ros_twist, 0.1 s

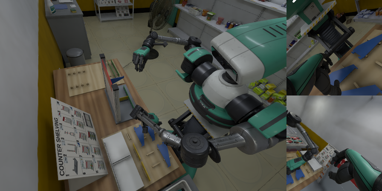R 296 -358 1093, 34 40 -85, 76 42 50, 21, tips 15 29 125, 24 65 125, 6 65 125, -10 40 66, -22 39 59. L 309 -111 803, -1 1 -100, 98 -18 -1, 32, tips 15 -14 109, 15 -80 109, 6 -44 74, -10 -40 66, -22 -39 60. Base. Camera 603 199 1582, -35 -56 -75, -89 44 9

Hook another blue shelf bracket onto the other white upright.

right_twist: {linear: {x: 0.000, y: 0.000, z: 0.000}, angular: {x: 0.00, y: 0.00, z: 0.00}}
right_gripper: {position: 0.021}
right_thumb: {thumb_x: 0.000, thumb_y: 0.000, thumb_z: 0.000}
right_index: {index_x: 0.000, index_y: 0.000, index_z: 0.000}
right_middle: {middle_x: 0.000, middle_y: 0.000, middle_z: 0.000}
right_ring: {ring_x: 0.000, ring_y: 0.000, ring_z: 0.000}
right_little: {little_x: 0.000, little_y: 0.000, little_z: 0.000}
left_twist: {linear: {x: -0.004, y: 0.000, z: -0.015}, angular: {x: 0.00, y: 0.00, z: 0.00}}
left_gripper: {position: 0.032}
left_thumb: {thumb_x: 0.000, thumb_y: 0.000, thumb_z: 0.000}
left_index: {index_x: 0.000, index_y: 0.000, index_z: 0.000}
left_middle: {middle_x: 0.000, middle_y: 0.000, middle_z: 0.000}
left_ring: {ring_x: 0.000, ring_y: 0.000, ring_z: 0.000}
left_little: {little_x: 0.000, little_y: 0.000, little_z: 0.000}
cmd_vel: {linear: {x: 0.000, y: 0.000}, angular: {z: 0.00}}
